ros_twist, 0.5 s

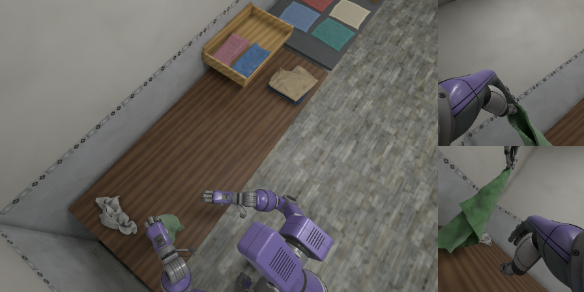R 520 -72 222, 57 36 -74, 63 40 67, 49, tips 15 15 124, 21 79 125, 4 79 125, -13 80 121. L 598 159 492, 68 -22 -70, -67 22 -71, 0, tips 13 -38 125, 22 -49 125, 6 -50 126, -12 -46 122. Base. Camera 312 140 1583, 24 -33 -91, -79 -62 2

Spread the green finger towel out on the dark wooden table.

right_twist: {linear: {x: 0.000, y: 0.000, z: 0.000}, angular: {x: 0.00, y: 0.00, z: 0.00}}
right_gripper: {position: 0.050}
right_thumb: {thumb_x: 0.000, thumb_y: 0.000, thumb_z: 0.000}
right_index: {index_x: 0.000, index_y: 0.000, index_z: 0.000}
right_middle: {middle_x: 0.000, middle_y: 0.000, middle_z: 0.000}
right_ring: {ring_x: 0.000, ring_y: 0.000, ring_z: 0.000}
left_twist: {linear: {x: 0.000, y: 0.000, z: 0.000}, angular: {x: 0.00, y: 0.00, z: 0.00}}
left_gripper: {position: 0.000}
left_thumb: {thumb_x: 0.000, thumb_y: 0.000, thumb_z: 0.000}
left_index: {index_x: 0.000, index_y: 0.000, index_z: 0.000}
left_middle: {middle_x: 0.000, middle_y: 0.000, middle_z: 0.000}
left_ring: {ring_x: 0.000, ring_y: 0.000, ring_z: 0.000}
cmd_vel: {linear: {x: 0.000, y: 0.000}, angular: {z: 0.000}}
